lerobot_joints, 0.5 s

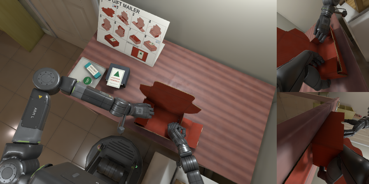R joints 15 71 -45 113 50 -4 -64, 461 -268 928, 89 -4 -45, 4 100 0, 6, tips 17 31 106, 18 61 108, 7 44 69, -10 41 61, -22 40 55. L joints 90 21 -109 105 60 -37 28, 415 -63 952, 12 0 -99, -34 94 -4, 56, tips 15 -11 124, 21 -82 126, 4 -82 125, -12 -83 121, -28 -85 109. Torso joints 367. Base. Camera 273 -99 1870, 26 12 -96, 44 -90 1
{"right_j1.pos": 14.9, "right_j2.pos": 70.6, "right_j3.pos": -45.4, "right_j4.pos": 113.3, "right_j5.pos": 50.4, "right_j6.pos": -3.5, "right_j7.pos": -63.8, "right_grip.pos": 7, "right_thumb_x.pos": 16.9, "right_thumb_y.pos": 31.0, "right_thumb_z.pos": 106.4, "right_index_x.pos": 18.1, "right_index_y.pos": 61.0, "right_index_z.pos": 107.9, "right_middle_x.pos": 6.5, "right_middle_y.pos": 43.8, "right_middle_z.pos": 68.7, "right_ring_x.pos": -9.8, "right_ring_y.pos": 40.5, "right_ring_z.pos": 61.4, "right_little_x.pos": -21.7, "right_little_y.pos": 40.1, "right_little_z.pos": 55.0, "left_j1.pos": 89.9, "left_j2.pos": 21.4, "left_j3.pos": -108.9, "left_j4.pos": 105.1, "left_j5.pos": 60.1, "left_j6.pos": -36.8, "left_j7.pos": 27.6, "left_grip.pos": 58, "left_thumb_x.pos": 15.3, "left_thumb_y.pos": -11.4, "left_thumb_z.pos": 124.1, "left_index_x.pos": 21.2, "left_index_y.pos": -82.2, "left_index_z.pos": 125.6, "left_middle_x.pos": 4.3, "left_middle_y.pos": -81.9, "left_middle_z.pos": 125.5, "left_ring_x.pos": -12.3, "left_ring_y.pos": -83.0, "left_ring_z.pos": 121.4, "left_little_x.pos": -27.9, "left_little_y.pos": -84.6, "left_little_z.pos": 108.8, "t1.pos": 367.1, "forward.pos": 0.0, "left.pos": 0.0, "turn_left.pos": 0.0}

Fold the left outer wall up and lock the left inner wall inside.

{"right_j1.pos": 20.6, "right_j2.pos": 69.5, "right_j3.pos": -51.0, "right_j4.pos": 110.9, "right_j5.pos": 51.6, "right_j6.pos": -2.9, "right_j7.pos": -64.4, "right_grip.pos": 0, "right_thumb_x.pos": 17.3, "right_thumb_y.pos": 36.6, "right_thumb_z.pos": 106.4, "right_index_x.pos": 18.2, "right_index_y.pos": 56.3, "right_index_z.pos": 108.0, "right_middle_x.pos": 6.5, "right_middle_y.pos": 43.7, "right_middle_z.pos": 74.5, "right_ring_x.pos": -9.8, "right_ring_y.pos": 40.6, "right_ring_z.pos": 65.6, "right_little_x.pos": -20.9, "right_little_y.pos": 38.8, "right_little_z.pos": 59.9, "left_j1.pos": 89.9, "left_j2.pos": 21.3, "left_j3.pos": -109.0, "left_j4.pos": 104.9, "left_j5.pos": 60.2, "left_j6.pos": -36.8, "left_j7.pos": 27.5, "left_grip.pos": 58, "left_thumb_x.pos": 15.0, "left_thumb_y.pos": -10.9, "left_thumb_z.pos": 124.3, "left_index_x.pos": 21.1, "left_index_y.pos": -82.0, "left_index_z.pos": 125.5, "left_middle_x.pos": 4.0, "left_middle_y.pos": -81.5, "left_middle_z.pos": 125.8, "left_ring_x.pos": -12.3, "left_ring_y.pos": -82.5, "left_ring_z.pos": 122.0, "left_little_x.pos": -27.8, "left_little_y.pos": -84.7, "left_little_z.pos": 108.8, "t1.pos": 366.9, "forward.pos": 0.1, "left.pos": 0.1, "turn_left.pos": 0.0}
